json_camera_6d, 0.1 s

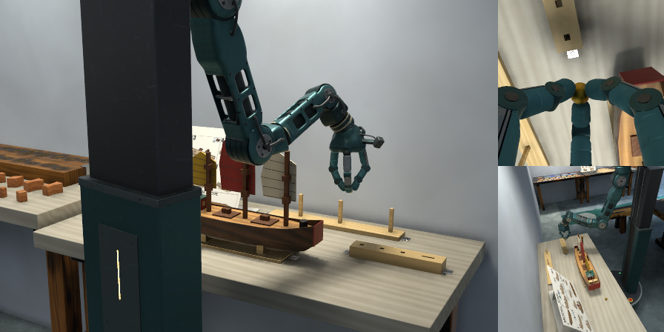R 258 51 1680, 6 98 19, -95 11 -30, 12, tips 0 -15 152, 12 7 152, -12 7 152. Base. Camera 1377, 0 -97 -24
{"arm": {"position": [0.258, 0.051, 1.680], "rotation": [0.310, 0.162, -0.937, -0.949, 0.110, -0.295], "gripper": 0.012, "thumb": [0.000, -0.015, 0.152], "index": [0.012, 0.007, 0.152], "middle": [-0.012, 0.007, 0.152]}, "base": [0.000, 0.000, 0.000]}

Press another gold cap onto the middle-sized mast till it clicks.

{"arm": {"position": [0.258, 0.052, 1.680], "rotation": [0.310, 0.161, -0.937, -0.949, 0.110, -0.295], "gripper": 0.000, "thumb": [0.000, -0.007, 0.148], "index": [0.001, 0.001, 0.146], "middle": [-0.002, 0.001, 0.146]}, "base": [-0.046, 0.000, 0.000]}
